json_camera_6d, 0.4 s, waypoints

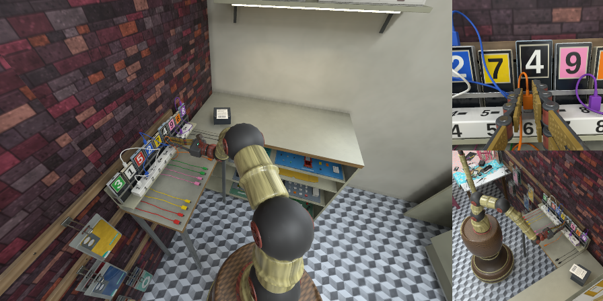R -287 -48 949, -95 -23 22, 32 -69 65, 15. Base. Camera 763, 0 -70 -72
{"arm": {"position": [-0.287, -0.048, 0.949], "rotation": [-0.002, -0.690, -0.724, 0.320, -0.686, 0.653], "gripper": 0.015}, "base": [0.000, 0.000, 0.000]}

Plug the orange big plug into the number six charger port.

{"arm": {"position": [-0.287, -0.040, 0.957], "rotation": [-0.010, -0.692, -0.722, 0.323, -0.685, 0.653], "gripper": 0.000}, "base": [0.000, 0.000, -0.001]}
